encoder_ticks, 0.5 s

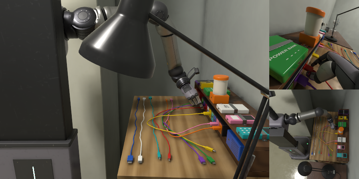R joints 145 73 -38 85 86 61 20, 119 -636 47, -6 -55 -83, -100 8 2, 9, tips 13 25 104, 13 55 105, 6 38 52, -9 36 47. Torso joints 829. Base. Camera -808 -349 392, 96 1 -28, 0 -100 -1
3696,2877,1621,3014,3024,2741,2280,9,13,25,104,13,55,105,6,38,52,-9,36,47,829,0,0,2048

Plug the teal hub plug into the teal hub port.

3726,2808,1568,3091,3047,2716,2306,11,13,22,105,13,56,105,6,36,60,-9,34,54,829,0,0,2048
